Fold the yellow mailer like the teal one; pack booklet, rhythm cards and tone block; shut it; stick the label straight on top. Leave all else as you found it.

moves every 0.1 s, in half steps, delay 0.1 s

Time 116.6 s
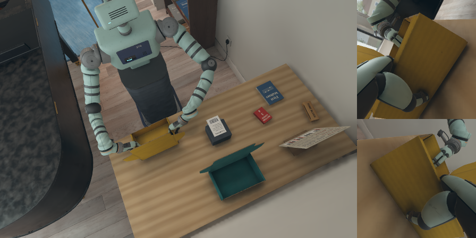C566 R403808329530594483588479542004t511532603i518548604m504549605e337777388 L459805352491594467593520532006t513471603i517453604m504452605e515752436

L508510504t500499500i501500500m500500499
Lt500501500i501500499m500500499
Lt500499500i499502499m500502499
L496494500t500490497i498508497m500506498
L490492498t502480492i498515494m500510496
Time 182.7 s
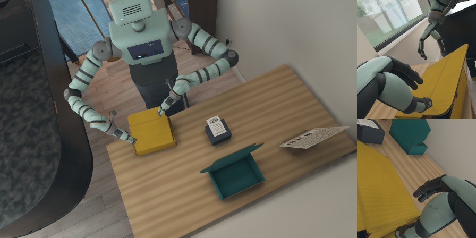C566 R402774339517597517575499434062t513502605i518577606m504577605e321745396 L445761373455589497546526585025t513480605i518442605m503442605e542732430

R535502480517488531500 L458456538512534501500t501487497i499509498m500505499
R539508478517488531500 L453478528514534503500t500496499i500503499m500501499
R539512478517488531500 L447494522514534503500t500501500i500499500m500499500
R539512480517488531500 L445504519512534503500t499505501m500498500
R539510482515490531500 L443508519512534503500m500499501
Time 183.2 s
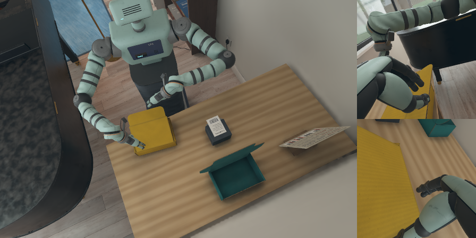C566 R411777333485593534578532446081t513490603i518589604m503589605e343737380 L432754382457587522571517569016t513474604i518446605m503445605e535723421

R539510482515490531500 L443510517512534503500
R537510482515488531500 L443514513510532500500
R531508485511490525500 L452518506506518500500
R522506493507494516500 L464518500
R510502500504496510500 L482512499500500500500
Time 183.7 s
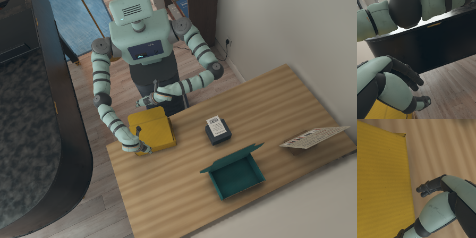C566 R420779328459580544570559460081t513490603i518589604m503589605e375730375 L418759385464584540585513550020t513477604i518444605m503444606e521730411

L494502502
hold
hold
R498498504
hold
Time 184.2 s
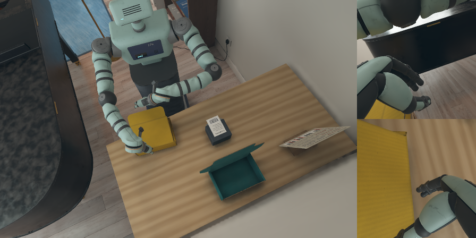C566 R420780327456578544569561461081t513490603i518589604m503589605e382729376 L417760385464584540585513550020t513477604i518444605m503444606e518731410

hold
hold
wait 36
R496518508498502496500
R495540512496504494500 L500502502
R493538512 L500530494
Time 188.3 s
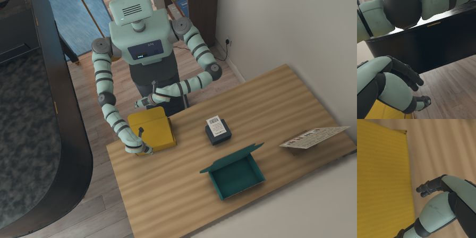C566 R420783328457579544570560460081t513490603i518589604m503589605e380730376 L417760385464584540585513550020t513477604i518444605m503444606e518731410

R495526512 L501556486
R498512508 L503544488
L502522496498500500500
L500534508492500498500
L495558518484500495500
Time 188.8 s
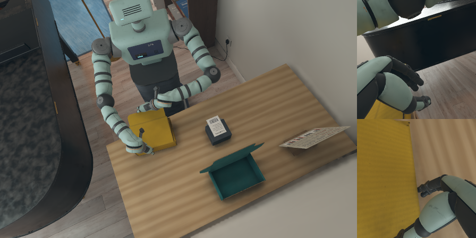C566 R420789329459580544570559459081t513490603i518589604m503589605e376735376 L417772383464585538586513550020t513477604i518444605m504444606e517739411

L497558512478500495500
L502544498476498495500
L505530486474498493500
L507520478474498493500
Ri503493503 L507516478480498495500
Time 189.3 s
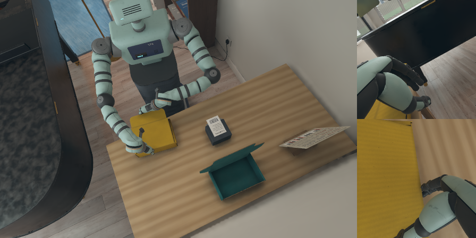C566 R420788329459580543570558458081t513490603i515596601m503590605e377735376 L417783382469593520587519546019t513477604i518444605m505445605e518744413

Ri503489505 L507518480488498495500m497499499
Ri506486506m501497501 L507518480490496496500
Ri507483507m502495501 L509516474490496496500
Ri508480508m503493501 L514514463488496495500m496499500
R495502512504496500500i508477509m503491502 L518512449486494495500
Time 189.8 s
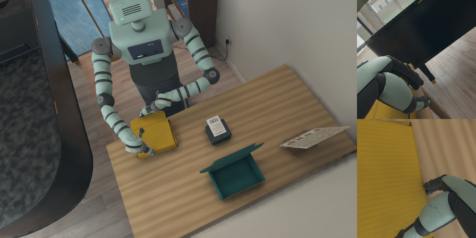C566 R420788328460581543569557456081t513489603i513601598m501596604e377734376 L417788378472596508588522542020t513477604i518444605m506444604e517746413

R495504514502498498500i507475509m503491502 L516512451484494495500m495500500
R493502514498502494500i505479506m501497501 L510510464484496495500
R493500516492506490500i503484504m499502500 L505506482482498495500m498500501
R493500514491506486500i502489502 L500502498482498495500
R493500514491506484500i501493501 L500498504480498495500m499500501
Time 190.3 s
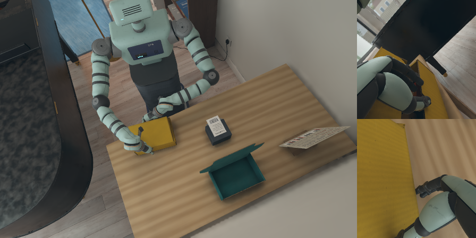C566 R420790330466585541571551452081t513489603i520581607m504588606e369737376 L421792368476597493588525540020t513477604i518444605m501444605e516748414

R493504512491506486500t500502501i501496501 L500498504478498495500
R496506510489504485500i501501500 L500498502478498495500m500500501
R496508510489504483500t500506502i501504499 L500498502478500495500m500499500
R496508510489504485500i500505499 L500498504482500495500m501499500
R496508508491502486500t500507503i500507499 L500496506490500498500t497501501
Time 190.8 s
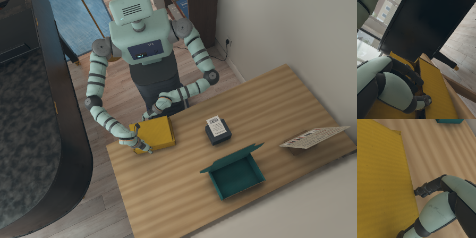C566 R419791331480592533574536444081t513486602i520579607m503589605e357741378 L421792369481595474589528535019t514476604i518444605m502446605e517753416

R496510506493502488500t501508503i500508498 L497488512498500500500m500498500
R496508506492502490500i499507498 L495478516506500502500t499500500m501497500
R496508506492500492500t501509503i498505498 L495464520514500505500
R498508504494500494500t500509503 L495452520520496503500t501500499
L498452510522488495500t501500500
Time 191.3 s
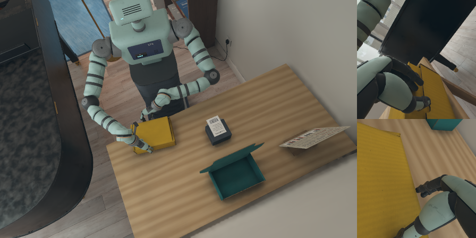C566 R419792332488595528576527441081t513489603i519586605m503589605e350744380 L420787373480595478589527537020t512477604i518444605m503444605e518752416

Rt500508502 L502458496521480487500m500501500
R500498502498500498500t499508502 L507464478521478483500
L512472459519478483500
L519484435519478485500
L522496421517482487500
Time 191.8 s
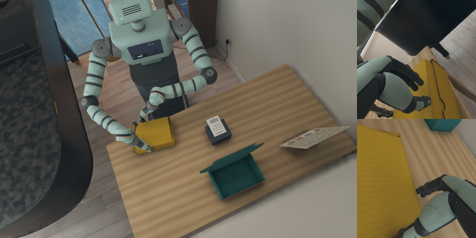C566 R419792332489596527576526441081t513490604i518585606m503589605e350745381 L422778367495600495582507556020t513477605i518444605m504444605e513738409

L514528449508490492500
R502498500 L507556484
R502486498 L504556500
R500470496 L502542502
R494450496t500499500 L500530504
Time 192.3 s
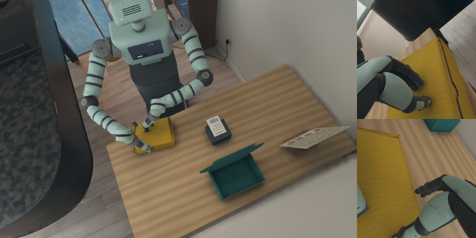C566 R419791331489596527576526441079t513496605i518585606m503589605e350744380 L425789357500600501579500562020t513477605i518444605m504444605e508739407

R488440497t500495499 L500520504
R490458500t500494499 L500510504
L502502504
L502476502
R502498500 L502448500
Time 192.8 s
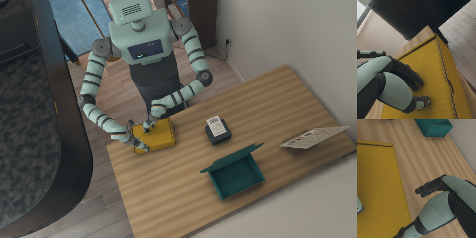C566 R417782330489596527576525441081t513491604i518585606m503589605e348739379 L425791358500600501579500562020t512477604i518444605m503444605e507742407

L500454502
hold
hold
hold
hold
hold
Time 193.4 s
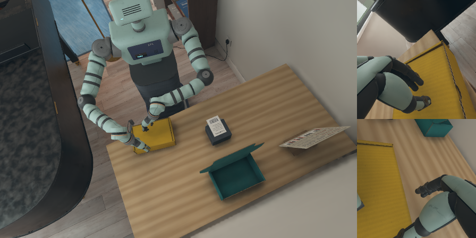C566 R417782330489596527576525441081t513490604i518585606m503589605e348739379 L425784358500600500579500562020t513477605i518444605m503444605e508737406

hold
L502498504
R500496504
hold
L502496502
hold
L514496507496492500500t500504500i500496500m500496500
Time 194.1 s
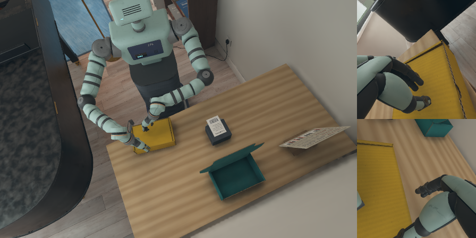C566 R417782330489596527576525441081t513490604i518585606m503589605e348739379 L425784358500600500579500562020t513477605i518444605m503444605e508737407

L535494514488480501500
L551494520482472505500i500497500
L557492523480470507500
L557492521478470505500
L553494521480470505500
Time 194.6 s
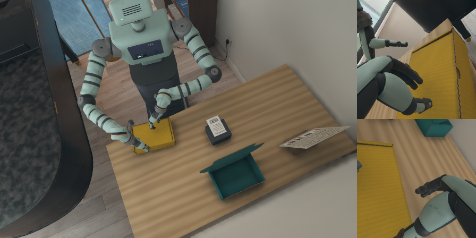C566 R417782330489596527576525441081t513490604i518585606m503589605e348739379 L436783361497599486563513577027t512481605i518441605m503440605e519740412

L553494521480470505500
L557496519480470503500
L563498517480470505500
L571500517480470505500
L577500518480470505500e539524556
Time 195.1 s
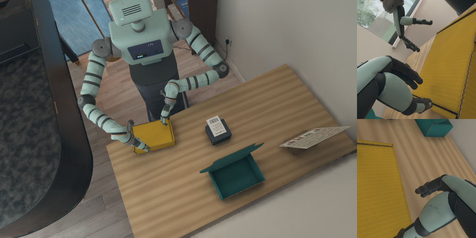C566 R417782330489596527576525441081t513490604i518585606m503589605e348739379 L453783365499594466538531587027t512481605i518441605m503440605e531749425

L581502516480470503500e539520560
L585504514480468503500e535520564
L585504514480468505500e533518564
L583504516480470505500
L583504518480470503500
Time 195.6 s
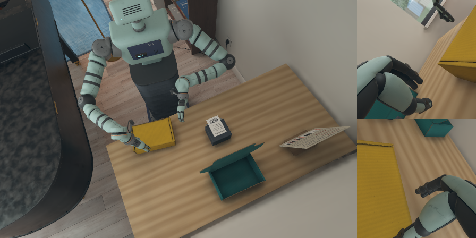C566 R417782330489596527576525441081t513490604i518585606m503589605e348739379 L476784368507586450510549586027t512481605i518441605m503440605e542755442

L585508522480470503500
L587514528480470505500e519508567
L588518534480470505500e517504567
L588524540480470503500e513506569
L578522538482472503500e507506558
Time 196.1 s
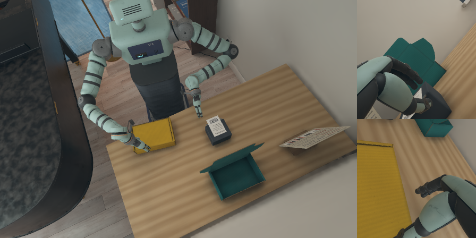C566 R417782330489596527576525441081t513490604i518585606m503589605e348739379 L503788376521575437482566573028t512481605i518441605m503440605e549758466

L559516531486478503500e504506542
L537510520492486502500
hold
L502498502
L498498502
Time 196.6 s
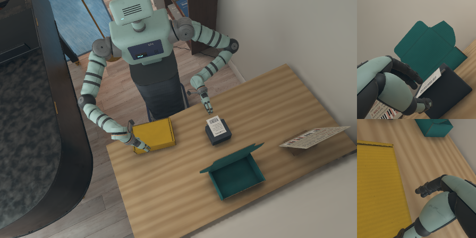C566 R417782330489596527576525441081t513490604i518585606m503589605e348739379 L513791381526571435473570566028t512481605i518441605m503440605e550758473

hold
hold
hold
L496496500
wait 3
L509506474
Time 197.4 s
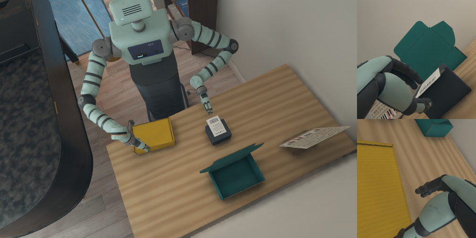C566 R417782330489596527576525441081t513490604i518585606m503589605e348739379 L512791380526571435473570566028t512481605i518441605m503440605e550759472

L520516449498500498500
L518510453
L512502469500500500500e497496476
L507498486
L502496498
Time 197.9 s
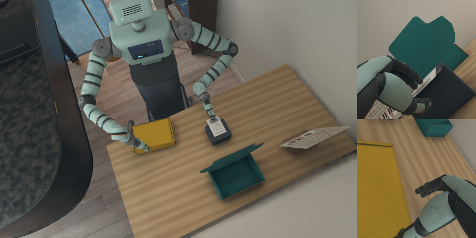C566 R417782330489596527576525441081t513490604i518585606m503589605e348739379 L516794370527570434474571565028t512481605i518441605m503440605e549759467

hold
Lt500496500i500502500m500503500
Lt500494500i500504500m500505500
Lt500494500i500504500
L498496502t500495500i500504500m500505500
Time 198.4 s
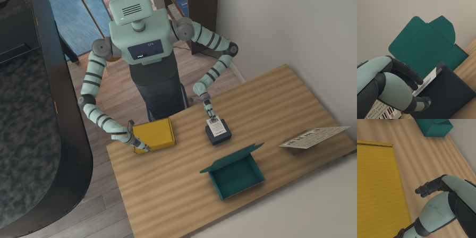C566 R417782330489596527576525441081t513490604i518585606m503589605e348739379 L516794370527571434474571565021t513477605i518443605m503443605e549759466

Lt500495500i500504500m500505500
Lt500496500i500504500m500505500
Lt500495500i500505500m500505500
Lt500495500i500505500m500500499
Lt500495500i500505500m500500499
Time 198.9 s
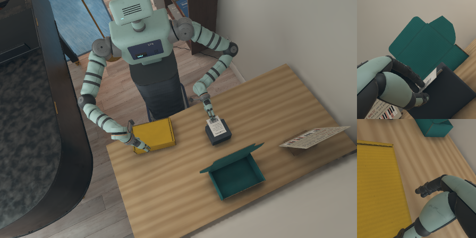C566 R417782330489596527576525441081t513490604i518585606m503589605e348739379 L516793370527570434474571565009t513470605i518449605m503448606e549759466

Lt500495500
Lt500495500i500500499
Lt500495498i500504498m500501500
L500496500t501493497i499506498m500502500
L500488498
L500478496t501493498i499507499m500503500
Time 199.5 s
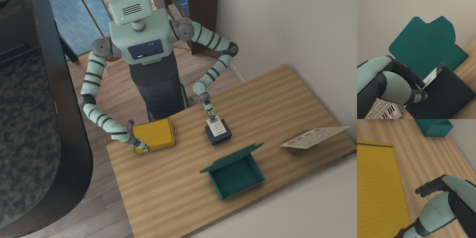C566 R417782330489596527576525441081t513490604i518585606m503589605e348739379 L516793370527570434474571565004t513467605i518450605m503449605e549759467

L502458492
L505442486t501494498i500506498m500502499
L507430482t500494497i500507497m500502499e513464483
L507424482t500493497i500508497m500502499e513460479
L505418488t500492497m500502499e513460483
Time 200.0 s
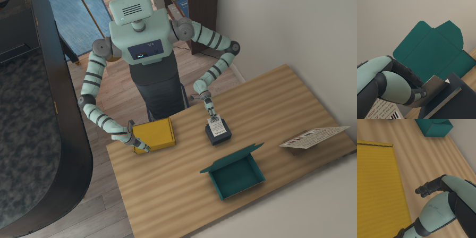C566 R417782330489596527576525441081t513490604i518585606m503589605e348739379 L518782367527571435473571566000t513463603i517454605m503452604e551753464

L502422492t501491497m500503499e511464486
L500450496t501490496i499507497
hold
hold
L500496502
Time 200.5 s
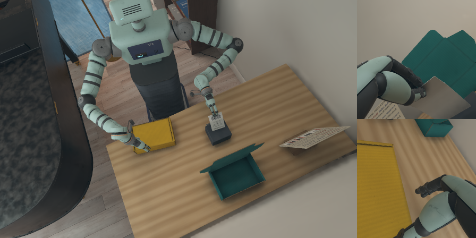C566 R417782330489596527576525441081t513490604i518585606m503589605e348739379 L518767365527571435474571566000t513463603i517455605m503452604e553746462

R498496502498498498500t500506501i500500499m500498500 L492496502
R492496506494486496500t500512501i500494500m500492500 L458494492500502500500
R484498509492474492500t500515501i500491500m500489500 L421492484500506500500e467546444
R480498509490468490500t500512500i500493499m500489500 L403490481500506500500e455550434
R480498509490466490500t500511500i500493499m500488500 L401490479500506500500e447548431
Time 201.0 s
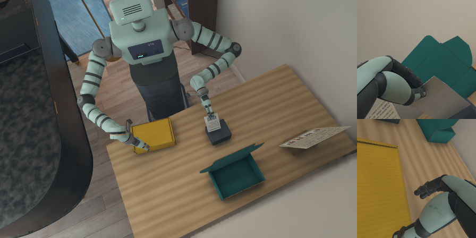C566 R416782331490597522583521448067t513501605i518579606m503583605e345741381 L510767363526571434475571566000t512462603i517455605m503452604e550751456

R481498511490466492500t500511500i500491500m500488500 L403490479500508500500e443544433
R483498511488466491500t500506500i500489500m500488500 L403490481500508500500e437542435
R481496511488468489500t500505500i500490500m500495500 L403490481498506500500t501491497i500508497m500504498e433536437
R481498511490468490500t500503500i500496500m500495500 L405492481498506500500e429528439
R481500511490466492500i500498499m500498499 L403492481500506500500e427522444
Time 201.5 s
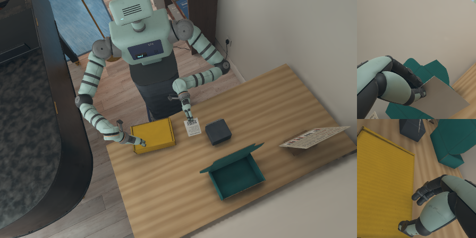C566 R411782333494599509597508476040t513513605i518565606m503566606e340745384 L483765357522570432479571567000t512462603i517455605m503452604e533764438

R484498509490468492500t501513498i500493499m500494499 L405492481500506500500e424516448
R486496509492474492500t500502500i500497500m500499500 L405494483500506502500e424510452
R490498508494480496500t501511498i500492499m500496500 L404496487500506502500e422508456
Rt499495500i500503500m500501500 L404498491500506500500e422506464
L404500493500506500500e419504470
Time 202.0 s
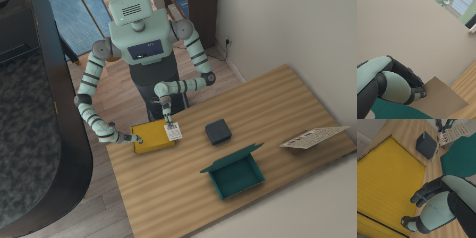C566 R407782334500600500600500502027t513521604i518559605m503562605e337748386 L456764351518571432482571568000t512463604i517455605m503452604e511768424

R502496504500500500500m500501500 L404504495e421500474
L408506498500504502500e423498478
R500496502 L424504500500506500500e439496485
L448500502e458494490
L474498503
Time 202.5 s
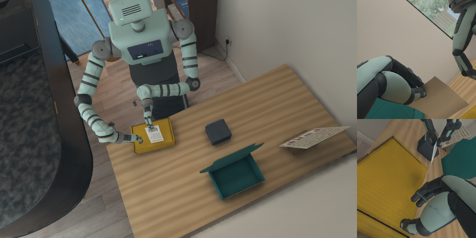C566 R406782335500600500600500503033t512517604i518562605m503563605e337748386 L430765349516571431485571569000t512463604i517455605m503452604e489769418

hold
hold
hold
hold
hold
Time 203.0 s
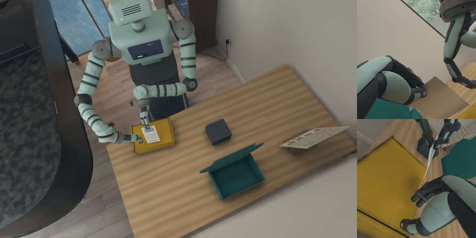C566 R407782334500600500600500503033t512517604i518562605m503562605e337748386 L427766349515571431486571569000t512463604i517455605m503452604e487769417

L504496502
hold
L504498502
hold
Lt501492497m501505498
hold
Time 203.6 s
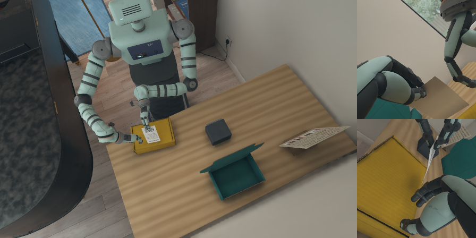C566 R407782334500600500600500503033t512517604i518562605m503562605e337748386 L427766349515571431486571569000t512463604i517455605m503452604e487769417

L500502504498496506500
L496512504495488514500
L494520508497488516500
L495520512
L497522520
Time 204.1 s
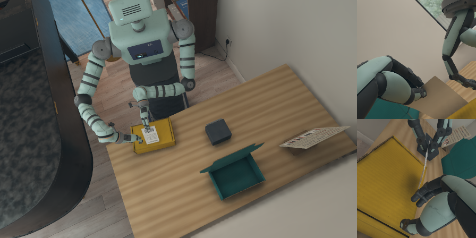C566 R406782334500600500600500503033t512517604i518562605m503562605e337748386 L426769350514571431475570567000t513463604i517455605m504453604e483772420

L496526532
R524498509 L494534538e499520520
R563502519 L492544538e499520520
R589508524500498500500 L494550534e499520522
R591514524 L499552528e501518520
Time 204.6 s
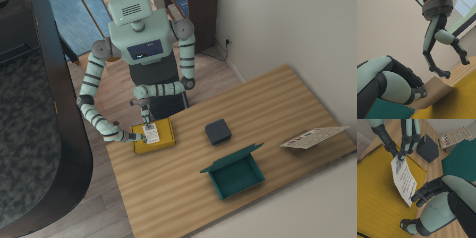C566 R415783337500600500600500504033t512517604i518562605m503562605e340749385 L424780358514571431475570567000t513463604i517455605m504453604e483777425

R571520519 L499538518
R541530514 L500516508
R518530509
R506522506
R500512502
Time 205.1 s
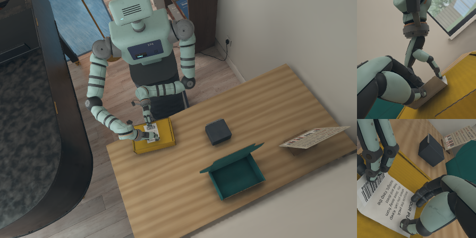C566 R429791340500600500600500504033t512516604i518562605m503562605e351754384 L424787361514571431475570567000t513463604i517455605m504453604e483780428

R500506502
Rt500500501m500501501 Lt500496499i500503499m500502499
Ri500500501 Lt499500500i500499500m500501500
Lt500501500m500499500
Lt500502500i500498500m500498500
